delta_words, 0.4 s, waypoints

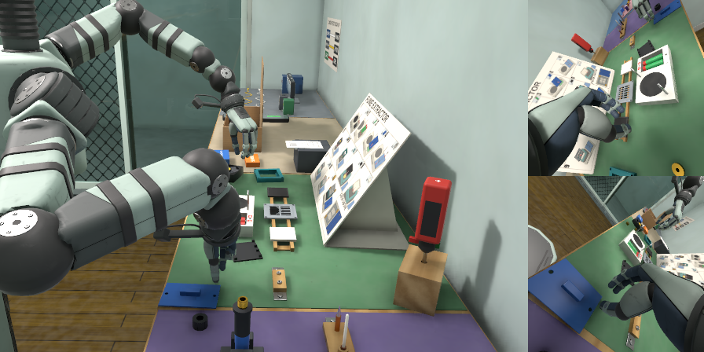R -70 452 686, 0 100 1, 3 -1 100, 24, tips 13 21 104, 20 57 105, 5 58 105, -8 34 56. L -48 369 1113, 0 100 0, -68 0 74, 20, tips 12 -23 105, 20 -55 106, 5 -56 105, -9 -34 56. Base. Camera 495, 1 36 93, 100 -3 0

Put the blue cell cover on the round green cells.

R left 26 down 1 near 18 cw 1 open 1t500500500m500499500r500499500 L right 0 open 1t500500499i500500499m500500500r500500500 B500500500
